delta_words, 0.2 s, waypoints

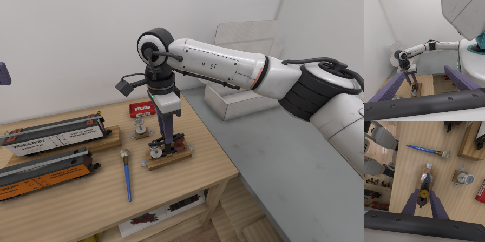R -50 336 309, 0 100 0, -44 0 90, 35. L -174 67 87, 83 32 46, 46 7 -88, 128. Base. Camera 452, 0 67 75, 100 0 0

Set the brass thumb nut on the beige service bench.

R cw 27 L right 0 B500500500
